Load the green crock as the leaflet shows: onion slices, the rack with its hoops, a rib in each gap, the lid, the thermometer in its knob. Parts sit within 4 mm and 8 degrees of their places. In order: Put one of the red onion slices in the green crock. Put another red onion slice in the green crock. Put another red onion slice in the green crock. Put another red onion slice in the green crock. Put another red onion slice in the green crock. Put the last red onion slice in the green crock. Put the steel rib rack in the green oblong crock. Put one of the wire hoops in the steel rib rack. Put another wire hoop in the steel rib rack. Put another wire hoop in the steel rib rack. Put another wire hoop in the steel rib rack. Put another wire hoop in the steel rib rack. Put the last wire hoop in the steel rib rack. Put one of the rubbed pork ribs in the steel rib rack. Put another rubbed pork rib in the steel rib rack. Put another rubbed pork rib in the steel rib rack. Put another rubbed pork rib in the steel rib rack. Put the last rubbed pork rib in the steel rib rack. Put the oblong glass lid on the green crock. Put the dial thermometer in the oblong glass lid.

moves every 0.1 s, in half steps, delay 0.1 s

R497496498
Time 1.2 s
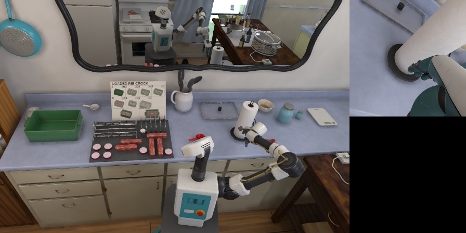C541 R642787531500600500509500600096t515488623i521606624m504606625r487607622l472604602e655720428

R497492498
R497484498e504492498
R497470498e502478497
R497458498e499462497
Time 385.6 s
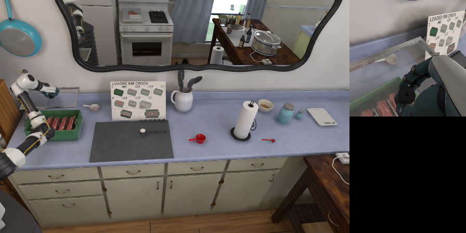C541 R317749567484597521578499563021t515528624i524563626m506565625r490543556l478541551e337749483

R475604483499506502500
R477600484
R481584485500504500500
R487560486
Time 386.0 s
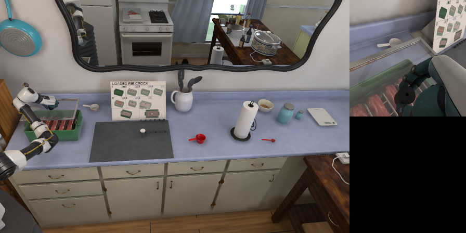C541 R312771565484597520580500560021t515528624i524563626m506565625r490543556l478541551e341759478

R492528490
hold
hold
hold
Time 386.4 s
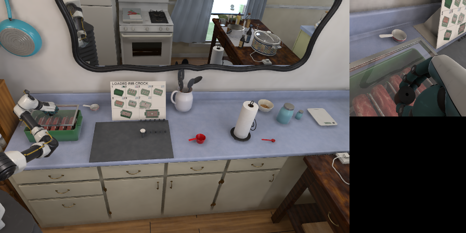C541 R310781564485597521580500560021t515528624i524563626m506565625r490543556l478541551e341764475

hold
hold
R501490498
R500488500
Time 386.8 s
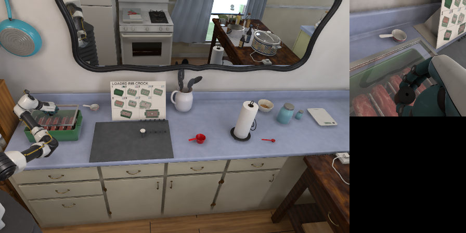C541 R310780564485597521580500560021t515528624i524563626m506565625r490543556l478541551e341764475

hold
hold
hold
R503502495t504522492i497487495
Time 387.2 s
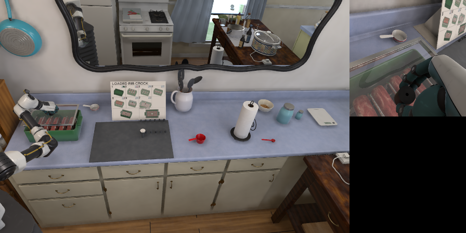C541 R310780564485597521580500560021t515528624i524563626m506565625r490543556l478541551e340764476

R505514493
R505522493
R505520493
R503516495
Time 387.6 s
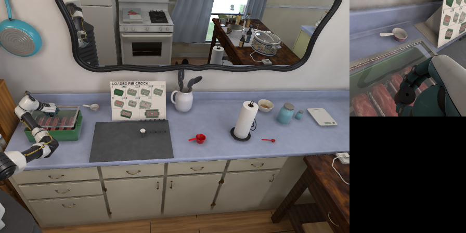C541 R311784564485597521580500560021t515528624i523563625m506565625r490543556l478541551e341765475

R502512494
R502504494
hold
hold
